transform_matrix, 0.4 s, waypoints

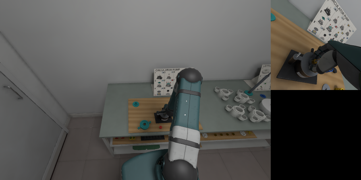R 506 -199 856, 0 0 -100, 90 -43 0, 25, tips 15 26 124, 24 66 126, 6 67 125. Camera 18 158 1739, 67 -12 -73, -18 -98 0
matrix: 0.433 0.901 0.001 0.506 0.901 -0.433 -0.003 -0.199 -0.002 0.002 -1.000 0.856; gripper: 0.025; thumb: 0.015 0.026 0.124; index: 0.024 0.066 0.126; middle: 0.006 0.067 0.125

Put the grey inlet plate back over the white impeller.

matrix: 0.433 0.901 0.001 0.506 0.901 -0.433 -0.002 -0.199 -0.001 0.001 -1.000 0.855; gripper: 0.043; thumb: 0.015 0.014 0.124; index: 0.024 0.079 0.126; middle: 0.006 0.079 0.125
